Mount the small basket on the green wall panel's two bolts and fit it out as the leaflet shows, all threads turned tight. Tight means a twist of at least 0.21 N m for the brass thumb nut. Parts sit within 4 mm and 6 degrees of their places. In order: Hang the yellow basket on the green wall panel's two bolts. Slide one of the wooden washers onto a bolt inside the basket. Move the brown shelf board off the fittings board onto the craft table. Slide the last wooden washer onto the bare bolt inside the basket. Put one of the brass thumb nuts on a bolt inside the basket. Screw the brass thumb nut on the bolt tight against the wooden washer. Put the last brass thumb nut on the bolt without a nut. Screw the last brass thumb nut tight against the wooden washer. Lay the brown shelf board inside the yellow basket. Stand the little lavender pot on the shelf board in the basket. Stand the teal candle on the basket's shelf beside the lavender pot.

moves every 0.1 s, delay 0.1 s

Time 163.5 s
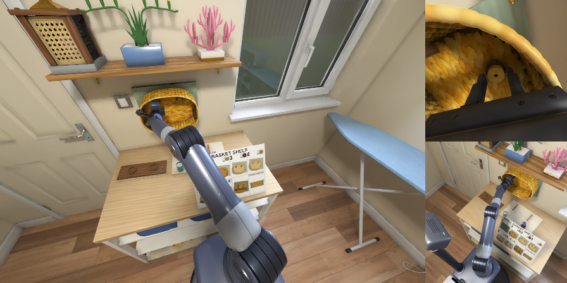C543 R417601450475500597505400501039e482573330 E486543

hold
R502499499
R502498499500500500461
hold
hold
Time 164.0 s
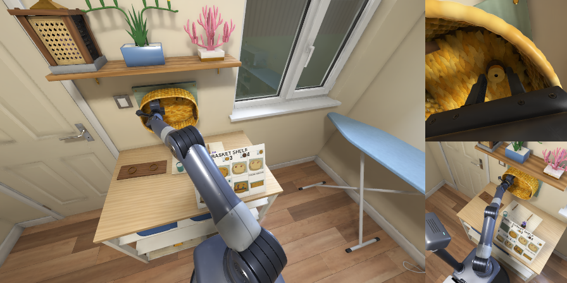C543 R417601450475501597503400501039e482573330 E486543

hold
hold
hold
R501499499497500513500
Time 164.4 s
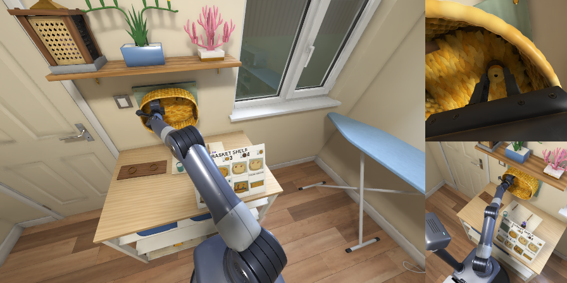C543 R417601450475501597503400502029e482573330 E486543

R501499499491500534500
R501499499487500549500
R502499499486500553500
R502498499486500555500
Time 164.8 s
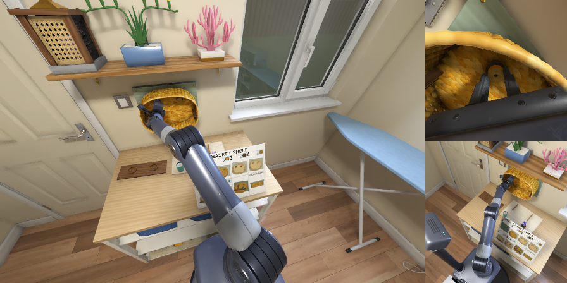C543 R417601450474500597553417514029e482573330 E486543

R502498499485500555500
R502498499485500555500
R502498499486500554500
R502498499485500555500
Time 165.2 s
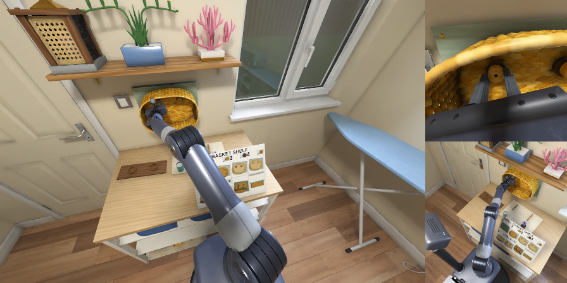C543 R417601450475500597594476525029e482573330 E486543

R502498499485500555500
R502498499485500554500
R502498499486500555500
R502498499486500554500
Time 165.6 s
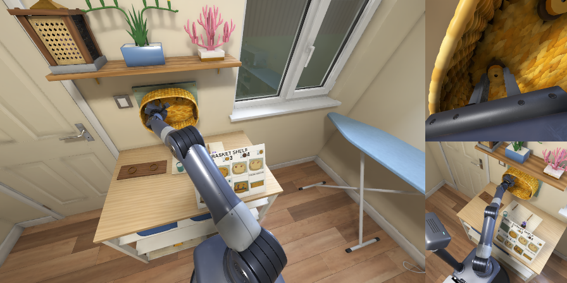C543 R417601450475501597573565519029e482573330 E486543

R502498499486500554500
R502499499485500554500
R502499499485500555500
R502499499485500554500
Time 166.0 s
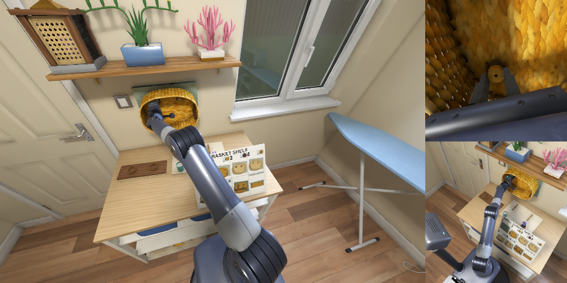C543 R417601450474500597501600500029e482573330 E486543

R502499499485500554500
R502499499485500554500
R502499499485500554500
R502499499485500555500
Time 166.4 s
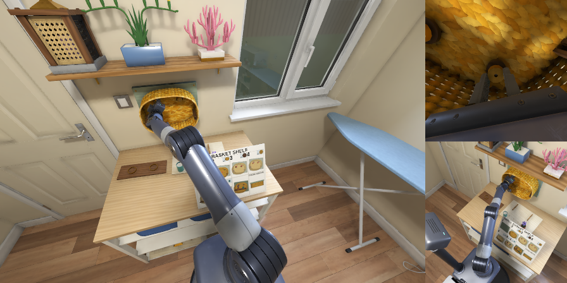C543 R417601450475500597436575483029e482574330 E486543

R502499499485500555500
R502499499485499555500
R502499499485499554500
R502499499485499555500
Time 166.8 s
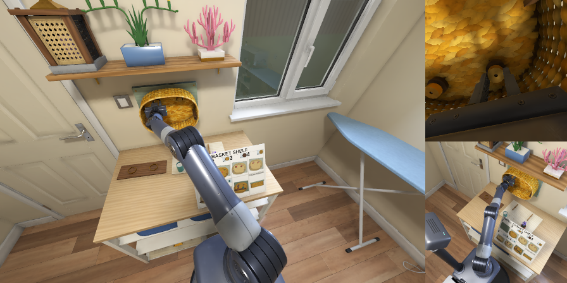C543 R417601450475500597404489475029e482574330 E486543

R502499499485499555500
R502499499489499542500
R502499499494500520500
hold
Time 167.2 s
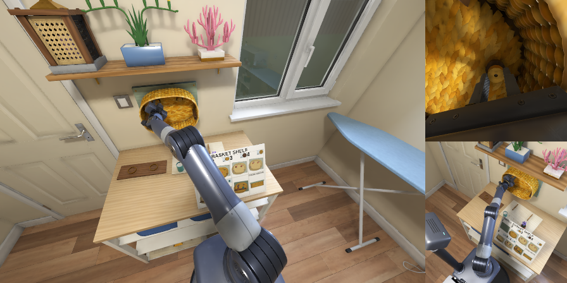C543 R417601450475500597434427483029e482573330 E486543

hold
R502499499500500500500
hold
hold
R502499499500500500510
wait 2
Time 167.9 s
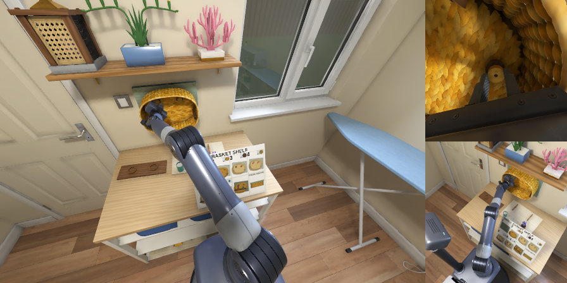C543 R417601450475500597434426483034e482573330 E486543

hold
R501499499503500488500
R501499499509500466500
R501499499513500451500
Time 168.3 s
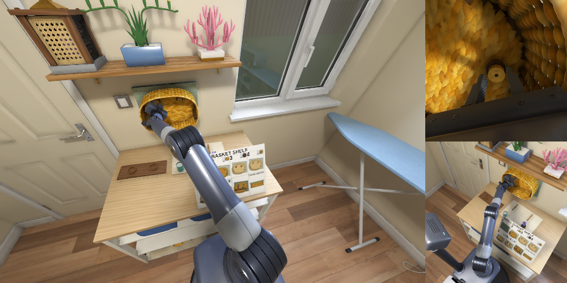C543 R417601450475501597425437481039e482573330 E486543

R501499499515500447500
R501498499515500447500
R501499499514500447500
R501498499514500445500
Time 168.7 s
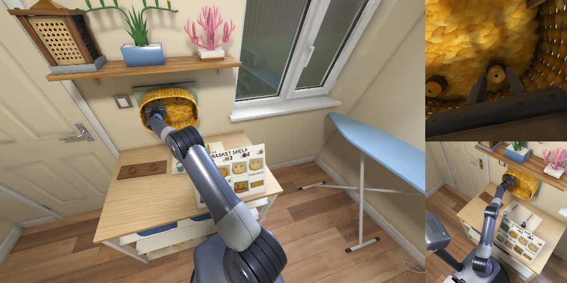C543 R417601450475500597404515475039e482574330 E486543

R502498499514500446500
R502498499515500445500
R502499499515500445500
R501499499514500446500
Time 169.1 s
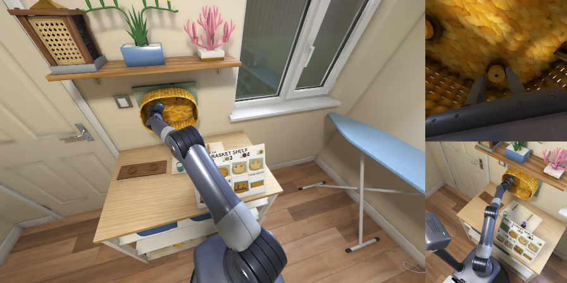C543 R417601450475500597448584486039e482573330 E486543

R501499499514500446500
R501499499515500446500
R502499499515500446500
R502499499514500446500
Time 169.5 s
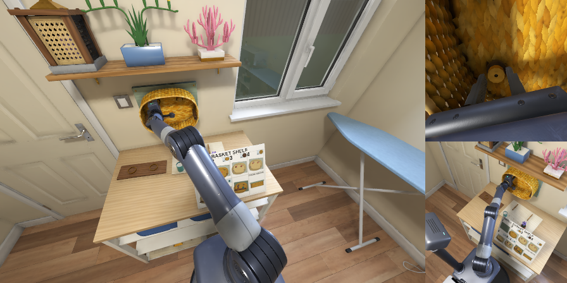C543 R417601450475500597516599504039e482574330 E486543

R502498500514500446500
R501499500514500446500
R501499499514500446500
R501499498515500446500
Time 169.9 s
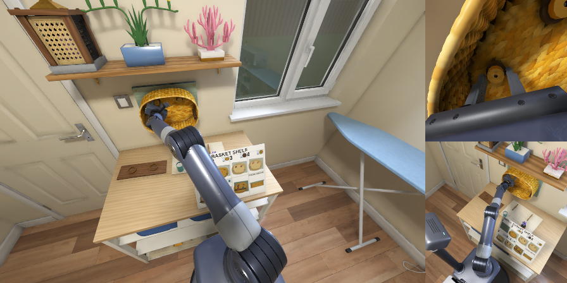C543 R417601450475500597587543522039e482574330 E486543

R502498499515500447500
R502499499514500446500
R502499499514500446500
R501499499515500445500
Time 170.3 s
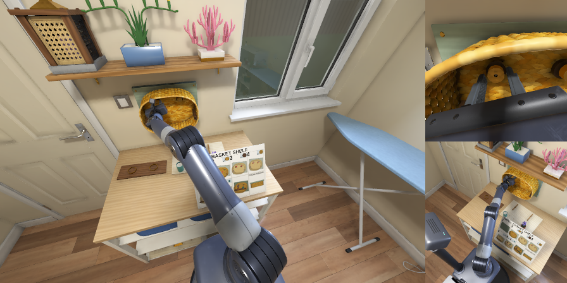C543 R417601450475500597589461524039e482573330 E486543

R501499500515500447500
R502499499514500447500
R502498499514500446500
R502498499512500457500
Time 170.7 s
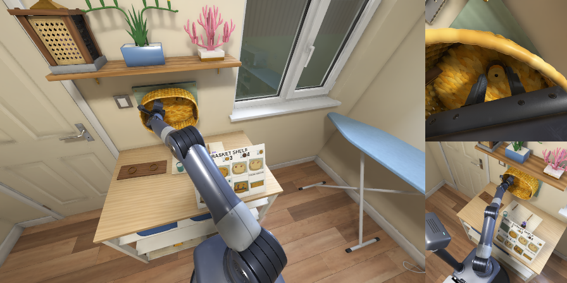C543 R417601450474500597542410511039e482573330 E486543

R501499499506500479500
hold
hold
hold
R502499499500500501461
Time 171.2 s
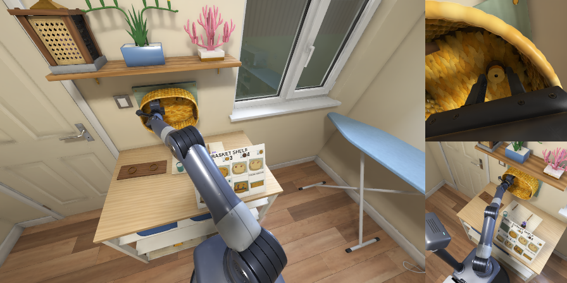C543 R417601450474501597504400502039e482573330 E486543

hold
hold
hold
hold
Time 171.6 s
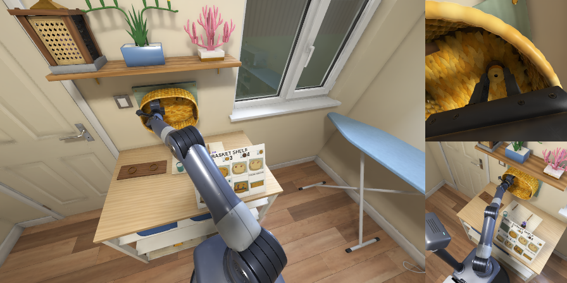C543 R417601450474500597504400501029e482573330 E486543

hold
R502499500497500512500
R502499500491500534500
R502499500487500549500
R501499500485500554500
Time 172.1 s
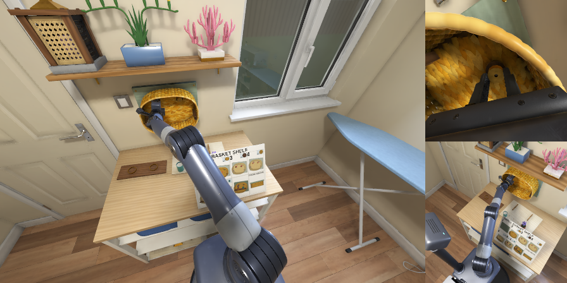C543 R417601450474500597527404507029e482573330 E486543

R501499499485500554500
R501499500485500554500
R502499500485500553500
R502499500485500555500
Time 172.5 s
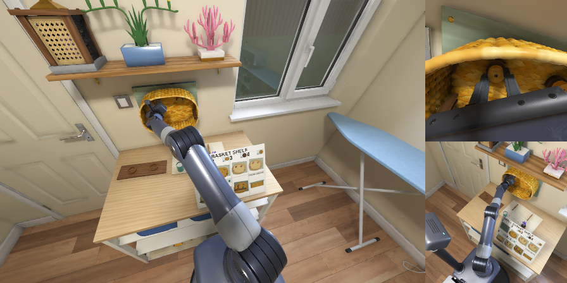C543 R417601450475500597582448521029e482574330 E486543

R502499500485500555500
R502499500485500555500
R502499500485499555500
R502499500485499555500
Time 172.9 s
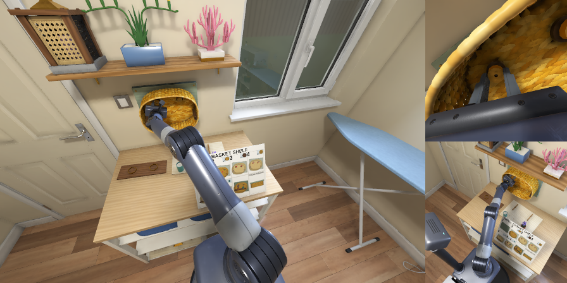C543 R417601450475500597589538523029e482574330 E486543

R502499500485500554500
R502499500485500555500
R502499500486500554500
R502499500485500555500
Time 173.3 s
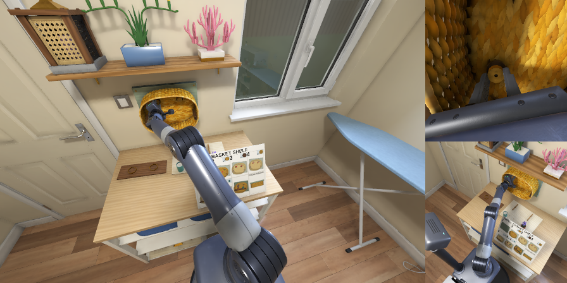C543 R417601450475500597541591510029e482574330 E486543

R502499500485500555500
R502499500485500554500
R502499500485500554500
R502499500485499555500
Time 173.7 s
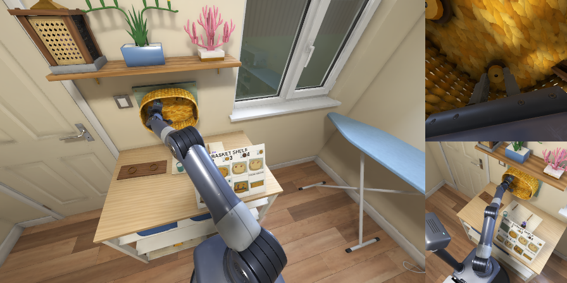C543 R417601450475500597452587488029e482574330 E486543

R502499500485499555500
R502499500485500554500
R502499500485500554500
R502499500485499554500
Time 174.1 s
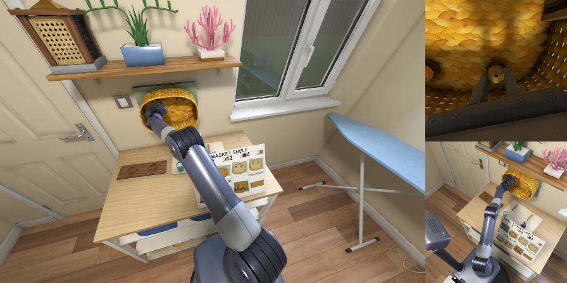C543 R417601450475500597408530476029e482574330 E486543

R502499500485499555500
R502499500485500555500
R502499500489500541500
R502499500494500521500
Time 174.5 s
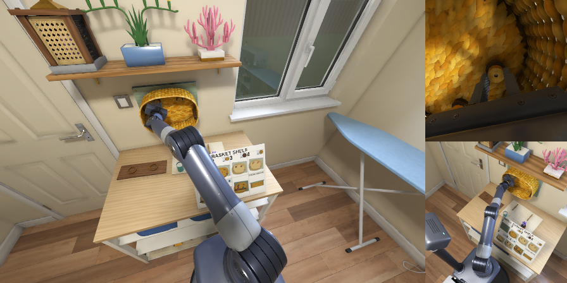C543 R417601450475500597423440480029e482574330 E486543

hold
hold
R502499500500500499510
hold
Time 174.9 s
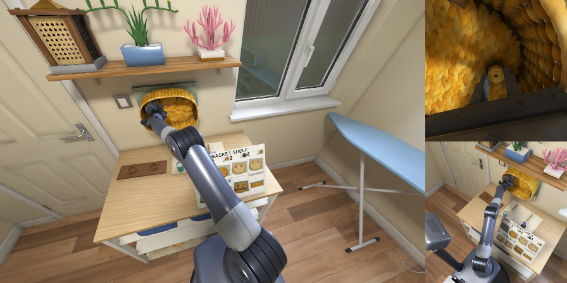C543 R417601450475500597435426483029e482574330 E486543

hold
hold
R501498498501500496500
R501498498506500477500
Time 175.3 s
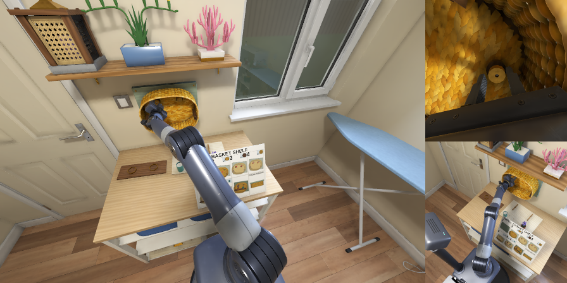C543 R417601450475500597435426483039e482574330 E486543

R501498498512500456500
R501499499515500446500
R501499499515500444500
R502499499515500444500
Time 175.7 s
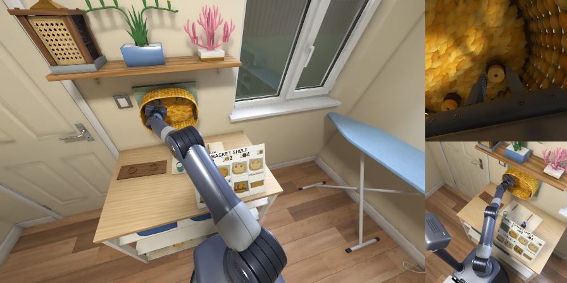C543 R417601450475500597410464477039e482574330 E486543

R502498499515500444500
R502499499515500444500
R501499499515500445500
R501498499515500444500
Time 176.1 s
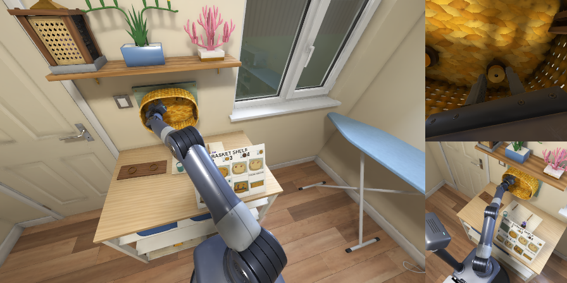C543 R417601450475500597421558479039e482574330 E486543

R501499499515500444500
R502498499515500444500
R502499500515500444500
R502499500515500444500
